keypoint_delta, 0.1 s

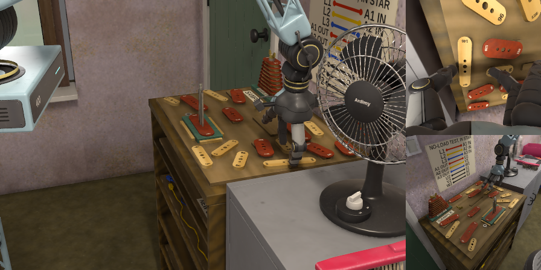R 214 588 1179, -2 99 15, -15 -15 98, 71, tips 0 -48 175, 30 124 158, 0 46 177, -30 125 156. Camera 642, -1 42 91, 100 1 0

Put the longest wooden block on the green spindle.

R500508499501501496500500505t500500500i500501499m500500500r500500500
